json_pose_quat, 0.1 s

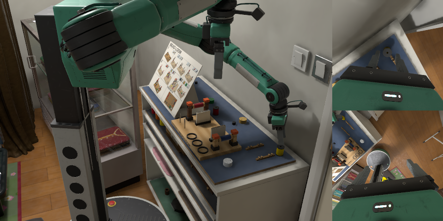R 467 -307 558, 0 0 -100, 0 -100 0, 110. L 748 65 93, 21 -5 -98, -26 -96 -1, 46. Base. Camera 460 -1191 911, -13 86 -49, 99 14 -2
{"right": {"position": [0.467, -0.307, 0.558], "rotation": [0.000, -1.000, 0.000, 0.001], "gripper": 0.110}, "left": {"position": [0.748, 0.065, 0.093], "rotation": [0.012, 0.985, -0.132, 0.107], "gripper": 0.046}, "base": [0.000, 0.000, 0.000]}

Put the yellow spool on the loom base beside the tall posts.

{"right": {"rotation": [0.000, -1.000, 0.000, 0.000]}, "left": {"position": [0.748, 0.065, 0.085], "rotation": [0.012, 0.985, -0.133, 0.109]}}
